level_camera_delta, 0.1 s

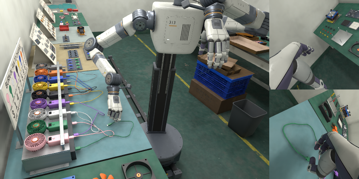R -82 752 859, -26 96 -12, 43 0 -90, 12, tips 18 28 107, 18 66 108, 7 44 74, -10 40 66, -22 39 59. L 277 293 691, 0 100 0, -4 0 100, 96, tips 15 12 123, 21 -106 124, 4 -106 125, -13 -107 122, -28 -104 102. Base. Camera 791, 3 54 84, 100 -5 0

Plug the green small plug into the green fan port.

R486526499501490499499t500500500i500500500m500500500r500500500l500500499 L500500500 B500500500
